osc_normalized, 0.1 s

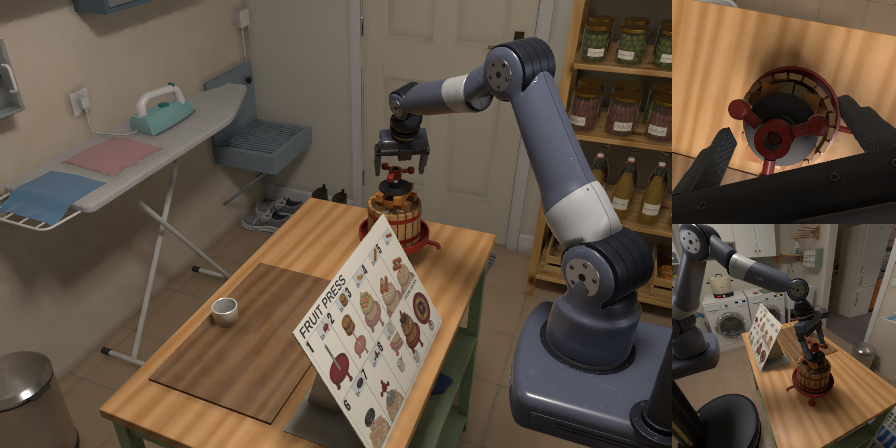R 549 -378 260, 17 -31 -93, -89 -46 -1, 100. Base. Camera 127 928 942, 36 -77 -52, -91 -40 -3

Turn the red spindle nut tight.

[-0.005, -0.100, 0.000, -0.001, 0.000, 0.022, -0.82, 0.000, 0.000, 0.000]
